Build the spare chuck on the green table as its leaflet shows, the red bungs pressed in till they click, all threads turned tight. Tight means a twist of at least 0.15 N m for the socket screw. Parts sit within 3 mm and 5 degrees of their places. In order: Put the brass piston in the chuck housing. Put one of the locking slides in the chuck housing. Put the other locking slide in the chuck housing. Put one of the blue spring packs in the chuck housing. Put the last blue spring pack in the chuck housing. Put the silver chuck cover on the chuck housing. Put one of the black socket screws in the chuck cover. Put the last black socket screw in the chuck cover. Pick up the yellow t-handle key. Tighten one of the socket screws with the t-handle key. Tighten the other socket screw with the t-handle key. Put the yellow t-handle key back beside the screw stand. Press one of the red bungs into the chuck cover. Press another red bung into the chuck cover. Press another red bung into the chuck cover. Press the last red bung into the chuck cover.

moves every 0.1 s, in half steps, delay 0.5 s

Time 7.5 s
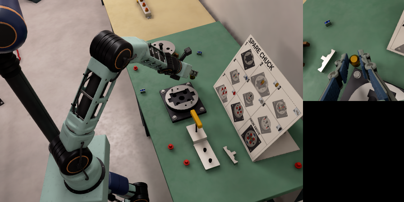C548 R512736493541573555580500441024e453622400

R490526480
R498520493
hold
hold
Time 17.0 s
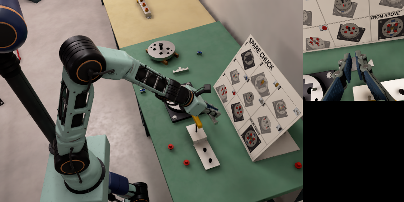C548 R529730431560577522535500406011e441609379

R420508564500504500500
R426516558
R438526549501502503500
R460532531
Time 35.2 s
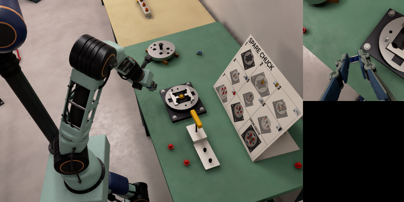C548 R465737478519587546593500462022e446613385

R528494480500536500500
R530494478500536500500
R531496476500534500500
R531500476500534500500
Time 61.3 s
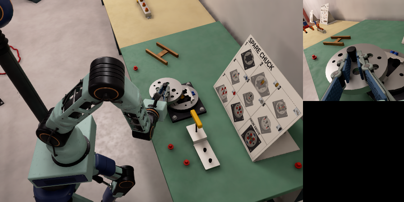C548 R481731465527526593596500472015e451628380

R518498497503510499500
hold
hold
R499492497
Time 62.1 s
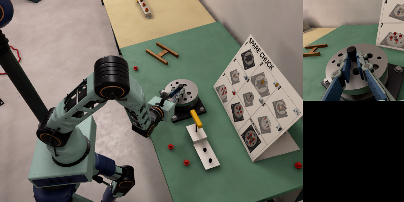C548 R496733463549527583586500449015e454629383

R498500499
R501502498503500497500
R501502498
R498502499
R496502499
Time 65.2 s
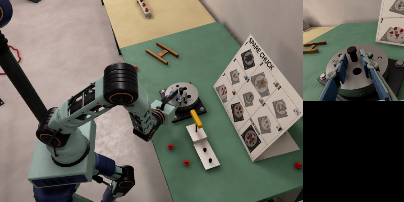C548 R496739463549526583586500449031e459635382

R500504500
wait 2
R500482500
R500456500497500501500
R500424500493498502500
R500408500487496506500
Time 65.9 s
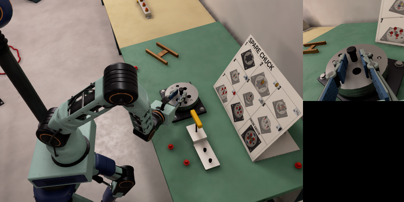C548 R496739463549526583586500449031e459635382

R499408496484494510500
R503418484479494512500
R509440465477494513500
R517460447477494513500
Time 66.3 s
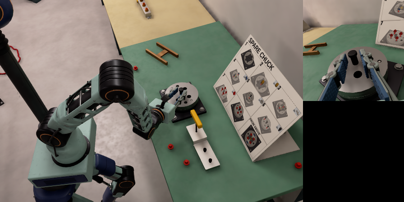C548 R496734463549527583586500449031e455631383

R525482430474492515500
R528496421472492514500
R529502413468492515500
R525504416468492515500
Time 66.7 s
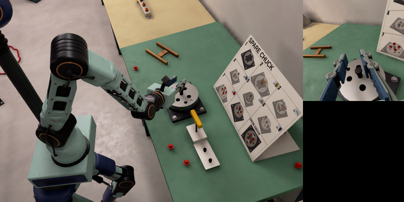C548 R496715461544540581588500452031e427610387

R524506420468492515500
R524506420468490515500
R524504421468492515500
R524504420466492514500
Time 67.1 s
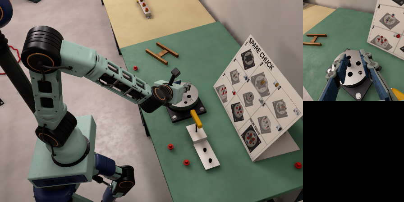C548 R501710447535559573590500457031e415606388

R524506420467492512500
R524508421468492513500
R523516423469492511500
R520528431469492511500
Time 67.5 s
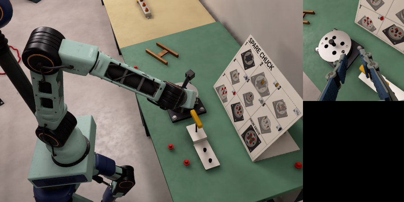C548 R507710431525576560593499462031e418607387

R514550452470492509500
R509572473472492508500
R502590488472492508500
R499594497472494508500
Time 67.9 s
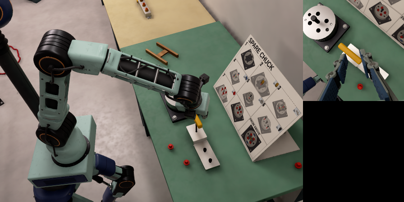C548 R513711410513592538595500469031e425609387

R497578501478496503500
R499554504487496502500
R497526501
hold
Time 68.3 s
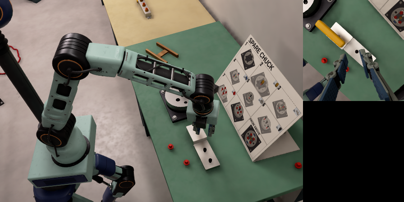C548 R517721399504599517597500474031e435614388

hold
hold
R504516501500500500495
R508530501498500499500
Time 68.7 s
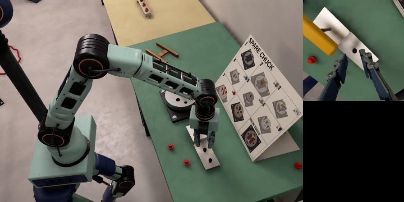C548 R517736398500600502597500478031e443620394

R508536501
R502530501
R501516498
hold
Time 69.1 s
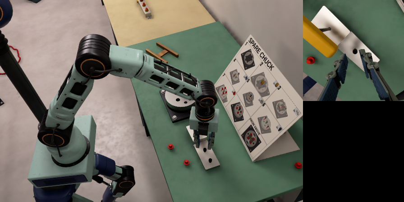C548 R517738398500600501598500478031e444620394

R500500500
hold
hold
hold
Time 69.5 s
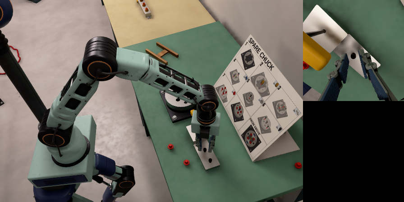C548 R518744399500600500598500478026e447623395

R500500500500500500473
hold
hold
hold
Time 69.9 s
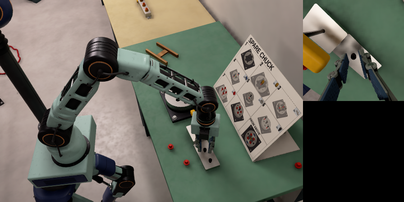C548 R518746398500600500598500478026e448623395

hold
hold
hold
hold
R500478500
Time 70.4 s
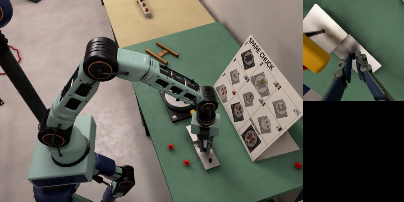C548 R518746398500600500598500478011e448623395

R500452500503500497500e475478487
R500430500509504486500e448460479
R500422500514506475500
R502418501518508470500
R502420501518508470500
R502422501518508470500
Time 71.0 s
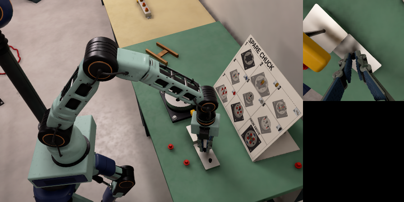C548 R518744398500600500598500478010e447622395

R501426504516508470500
R503430518516508470500
R505436535516508470500
R504456558516508470500
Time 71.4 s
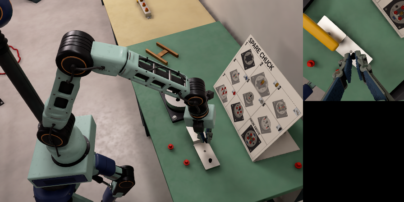C548 R518728399517598509595486474010e432612390

R503476575514510471500
R504490571510510476500
R502496564509508480500
R504498560508508482500
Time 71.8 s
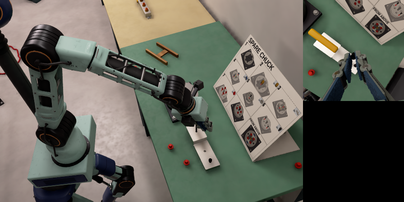C548 R518711400540590519588468465010e414605390

R502498553504508487500
R501500542502506492500
R501500536504504495500e507502492
R500500532503504497500e510502482
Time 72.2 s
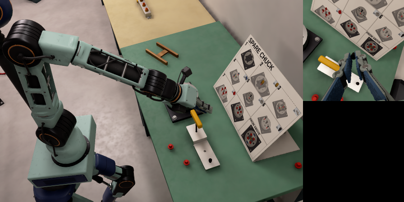C548 R519705414559577524577455455010e404603393

R500498532501504496500e513502481
R500496538501504496500e514504483
R502496540504504495500
R495498555503506499500
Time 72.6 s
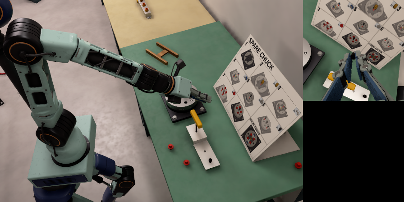C548 R520705426568570522569449449010e403603394

R485496577501510503500
R473500590497514510500
R460502590496514518500e546510502
R451502587496512526500e558516498
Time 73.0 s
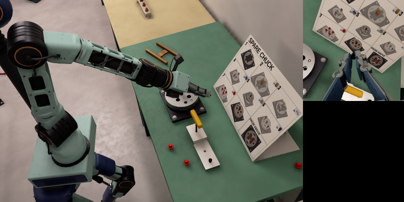C548 R520705433571567521566447446010e406604391

R448502582496512532500
R450504576497512535500
R454506569497510535500
R460512565497508535500
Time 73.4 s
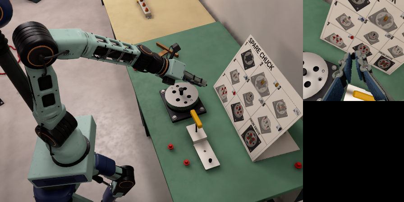C548 R517704445572568517563448442010e411605392

R465526556499510535500
R471544543499510535500
R482560528499508535500
R491572514501508536500
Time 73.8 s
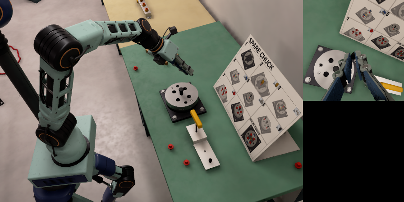C548 R507704464558581507566459437010e426610393

R496580505501508534500
R500572500501506530500
R500558500502504520500
R500538500501504511500
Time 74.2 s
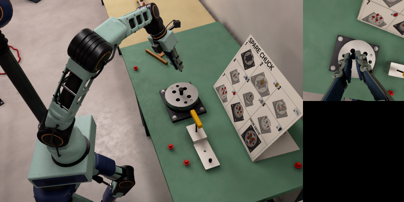C548 R497710478531595501570478433010e443619399

R499516497
R501504498500500500500
hold
hold
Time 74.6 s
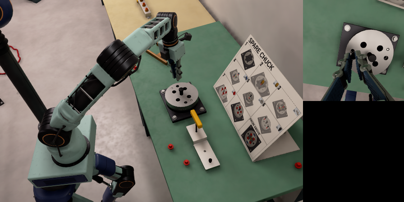C548 R495726480505600499570496429010e457633402

hold
R502504501
R502508501
R500510500
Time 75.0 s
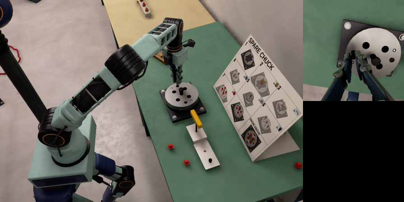C548 R495732480500600500569500428010e460637403

R497510501
R499510502
R500510500
R500510500
R500510500
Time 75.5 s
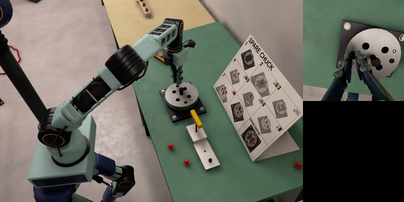C548 R496732480500600500569500428010e461637403

R500510500
R500510500
R500500500
hold
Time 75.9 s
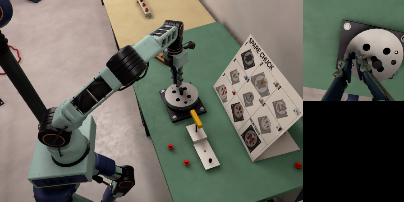C548 R495735480500600500569500428010e461638403

hold
hold
hold
hold
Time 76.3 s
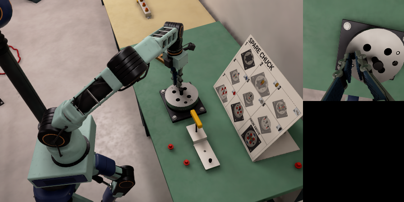C548 R495736480500600500569500428010e462638403

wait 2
R500498500
hold
R500502500
R500504500
R500504500
R500506500
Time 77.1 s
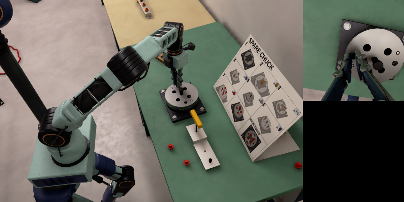C548 R495736480500600500569500428010e462638403

R500510500
R500510500
R500508500
R500500500
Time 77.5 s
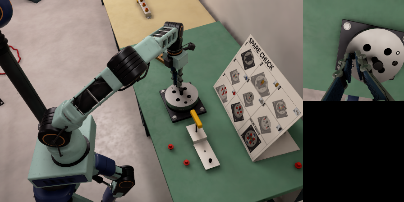C548 R495736480500600500569500428010e462638403

hold
hold
hold
hold
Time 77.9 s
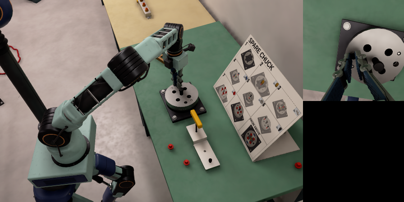C548 R495737480500600500569500428010e462639403

hold
R502498501500500500510
hold
R500500500
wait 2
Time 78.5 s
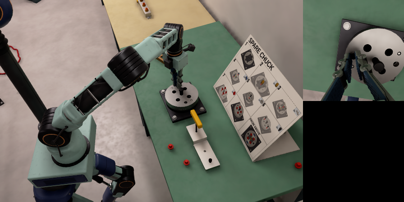C548 R495737480500600500569500428010e462639403

hold
R500478500
R501454498500502500500
R499432491500504500500
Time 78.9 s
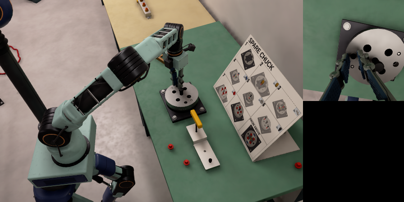C548 R495737480500600500569500428020e462639403

R499422483499506502503
R501426471499508502503
R500438460500506500500
R500450441500506500500
R500458429499508502500
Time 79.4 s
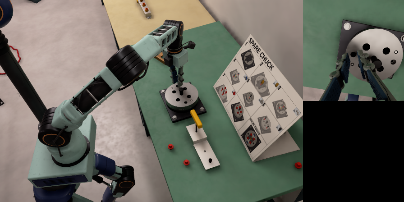C548 R495732480500600500569500427020e460637403

R503472415499510502500
R503486408500510500503
R505494401500512500500
R508498397497512501500
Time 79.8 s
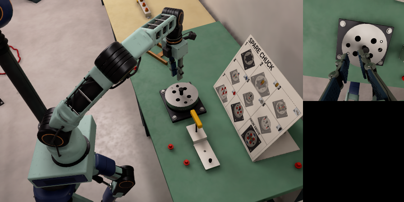C548 R496718475500600500565500424023e454629397

R515502396497512501500
R520502393499512502503
R526500395499512502500
R533500399498512499500
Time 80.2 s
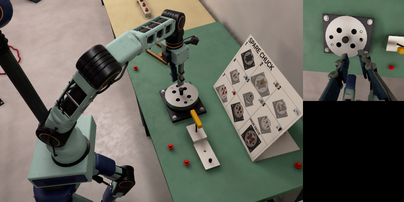C548 R496710456500600501559500420026e445622385

R540500404498512499500
R547502402498512499500
R549506409500512500500
R544510418499510502500
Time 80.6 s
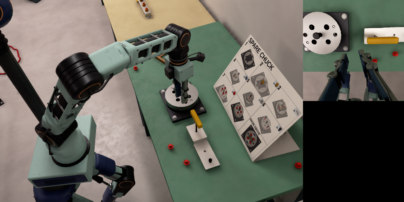C548 R499710433500600501552501414029e437618373

R542522423498510499500
R539536433498508499500
R531552449498508499500
R526566458498508499500
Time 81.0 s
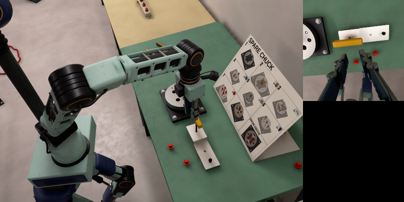C548 R506710413500600500545500411029e435619365

R518576470499508497500
R511580478501506498500
R506568489501504498500
R503548499
